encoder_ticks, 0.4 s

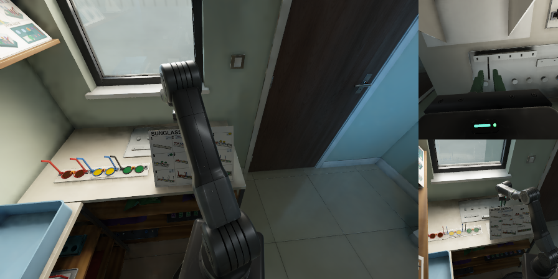R joints -35 58 56 1 69 -163, 621 314 173, -4 -1 -100, -31 95 0, 20. Torso joints 493. Base. Head 12 42. Camera -86 20 781, 72 16 -67, 21 -98 0
1652,2702,2683,2057,2832,189,20,493,0,0,2048,2187,2529

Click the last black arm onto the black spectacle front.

1654,2735,2685,2060,2802,187,20,493,0,0,2048,2187,2529
